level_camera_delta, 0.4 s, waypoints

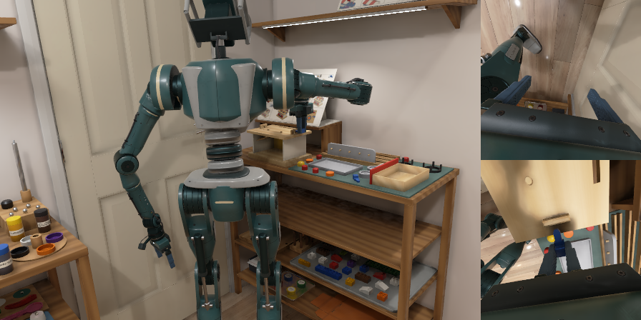R 260 364 1707, 0 100 0, 78 0 62, 17. L -383 873 1505, 16 98 12, -62 0 79, 110. Base. Camera 1387, -2 28 96, 100 6 0

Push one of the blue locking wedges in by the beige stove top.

R499506508501500500483 L500500500 B500500500
